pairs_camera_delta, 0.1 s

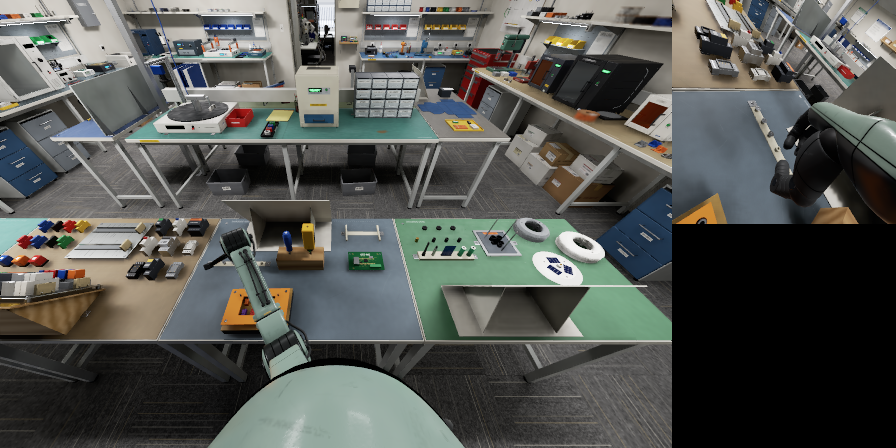R -378 153 884, 0 71 70, -56 -58 59, 11, tips 22 35 129, 24 77 130, 8 53 90, -13 48 80. Base. Head 0 45. Camera 811, 0 -71 -71

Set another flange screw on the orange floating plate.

position x=-31 y=-16 z=+31 rotation rx=+0.5 ry=+1.4 rz=+1.4 grip=+1 thumb thumb_x=+0 thumb_y=+0 thumb_z=+0 index index_x=+0 index_y=+0 index_z=+0 middle middle_x=+0 middle_y=+0 middle_z=+0 ring ring_x=+0 ring_y=+0 ring_z=+0 | base forward=+0 left=+0 turn_left=+0.0 | head pan=+0.0 tilt=+0.1
